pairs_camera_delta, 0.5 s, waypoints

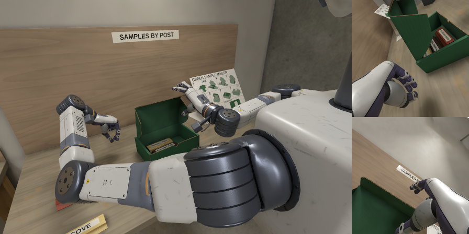R 17 -62 698, -53 8 84, -28 -95 -9, 94, tips 15 -6 125, 23 104 125, 4 102 125, -10 40 64, -22 39 56. L -276 95 774, 10 87 49, -71 41 -58, 4, tips 15 -35 125, 23 -55 126, 6 -53 126, -10 -40 66, -21 -39 59. Base. Camera 508, -5 -90 -43

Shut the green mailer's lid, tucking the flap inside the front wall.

R: position x=-22 y=-37 z=-9 rotation rx=-17.8 ry=+8.0 rz=-10.8 grip=+2 thumb thumb_x=+0 thumb_y=-2 thumb_z=+0 index index_x=+0 index_y=-1 index_z=+1 middle middle_x=+2 middle_y=+0 middle_z=+0 ring ring_x=+0 ring_y=+0 ring_z=+2 little little_x=+0 little_y=+0 little_z=+3 | L: position x=+0 y=+0 z=+0 grip=-4 thumb thumb_x=+2 thumb_y=-21 thumb_z=-7 index index_x=-2 index_y=+12 index_z=-4 middle middle_x=-1 middle_y=+10 middle_z=-5 ring ring_x=+0 ring_y=+0 ring_z=-2 little little_x=+0 little_y=+0 little_z=-2 | base forward=+0 left=+0 turn_left=+0.0
